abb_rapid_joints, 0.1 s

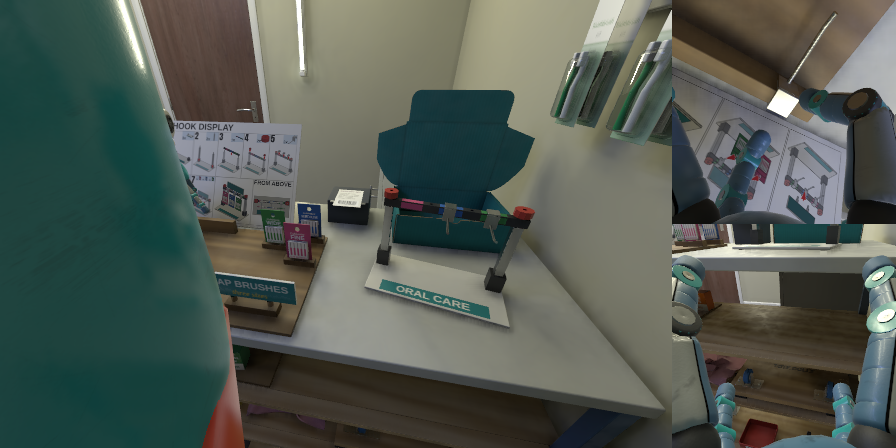R joints -9 -10 9 59 97 -75 3, 301 -62 815, 48 88 5, 62 -30 -73, 126, tips 0 -73 123, 72 0 123, 0 72 123, -72 0 123. L joints -3 92 -65 49 149 -48 -35, 99 816 922, 0 1 -100, -84 -54 0, 35, tips 0 24 123, 96 0 108, 0 -24 123, -96 0 108. Torso joints 606. Base. Head 57 30. Camera 124 76 1225, 47 73 -50, 84 -54 0
T_ROB_R: MoveAbsJ [-9.2,-9.9,9.0,58.7,96.8,-75.2,2.7], vmax, fine, tool0;
T_ROB_R: g_MoveTo 126.1;
T_ROB_R: Set_thumb [0.0,-72.6,123.2];
T_ROB_R: Set_index [72.4,0.0,123.3];
T_ROB_R: Set_middle [0.0,72.4,123.2];
T_ROB_R: Set_ring [-72.4,0.0,123.3];
T_ROB_L: MoveAbsJ [-2.8,92.3,-64.8,49.0,148.7,-47.7,-34.8], vmax, fine, tool0;
T_ROB_L: g_MoveTo 34.7;
T_ROB_L: Set_thumb [0.0,24.0,122.7];
T_ROB_L: Set_index [96.4,0.0,108.1];
T_ROB_L: Set_middle [0.0,-24.1,122.8];
T_ROB_L: Set_ring [-96.2,0.0,108.1];
Set_torso [605.6];
Set_base [0.0,0.0,0.0];
Set_head [57.2,30.2];

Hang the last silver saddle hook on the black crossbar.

T_ROB_R: MoveAbsJ [-8.6,-9.8,9.3,57.3,97.1,-75.4,1.9], vmax, fine, tool0;
T_ROB_R: Set_index [72.3,0.0,123.3];
T_ROB_R: Set_middle [0.0,72.3,123.3];
T_ROB_L: MoveAbsJ [-3.1,87.5,-61.1,44.4,144.1,-48.8,-33.7], vmax, fine, tool0;
T_ROB_L: Set_thumb [0.0,24.1,122.7];
T_ROB_L: Set_index [96.9,0.0,108.0];
T_ROB_L: Set_middle [0.0,-23.7,122.7];
T_ROB_L: Set_ring [-96.3,0.0,108.0];
Set_torso [608.8];
Set_head [57.0,30.2];
